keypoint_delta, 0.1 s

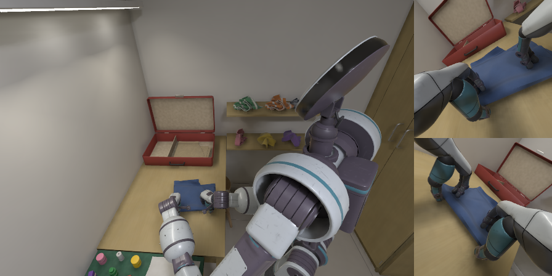R -58 1030 763, -6 99 11, -47 -13 88, 53, tips 22 20 153, 30 94 155, 6 93 155. L -238 1031 756, -2 99 12, 14 12 -98, 46, tips 21 -25 153, 30 -90 154, 6 -91 154. Base. Camera 1056, -3 56 83, 100 6 0

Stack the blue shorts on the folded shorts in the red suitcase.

R499502501495500512503500496t500504500i500494500m500495500 L499501500500501515502499499t500497500i500505500m500504500
